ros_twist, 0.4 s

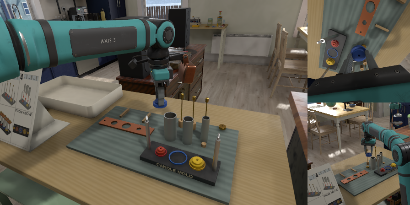R 694 -292 173, 1 1 -100, 87 49 1, 38. Camera 120 -495 489, 82 32 -48, 34 -94 -5

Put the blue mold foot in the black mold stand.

twist: {linear: {x: -0.170, y: -0.137, z: -0.091}, angular: {x: 0.00, y: 0.01, z: -0.02}}
gripper: {position: 0.030}
